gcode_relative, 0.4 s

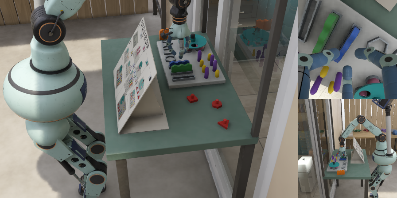R 499 95 92, 1 -6 -100, -2 100 -6, 30, tips 0 -24 146, 20 11 146, -20 12 147. Base. Camera 219 -1295 978, 7 77 -63, 99 -12 -3

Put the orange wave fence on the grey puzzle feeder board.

G91 G1 X-1.4 Y95.0 Z1.7 A1.0 B0.2 C3.1 S30.8
